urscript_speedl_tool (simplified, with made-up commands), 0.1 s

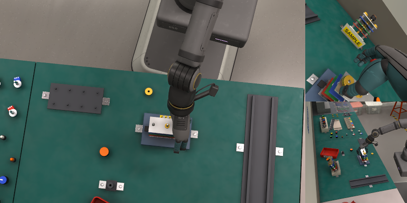R 64 1228 172, 0 100 0, -11 0 -99, 60, tips 12 3 104, 18 75 106, 3 75 105. Base. Camera 1344, -1 98 21, 100 1 0

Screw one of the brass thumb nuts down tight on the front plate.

speedl(in_tool([0.050, 0.062, 0.001, 0.00, 0.00, 0.00]), a=5)
rq_move(65)
set_thumb([0.000, 0.000, 0.000])
set_index([0.000, 0.000, 0.000])
set_middle([0.000, 0.000, 0.000])
set_base([0.000, 0.000, 0.00])
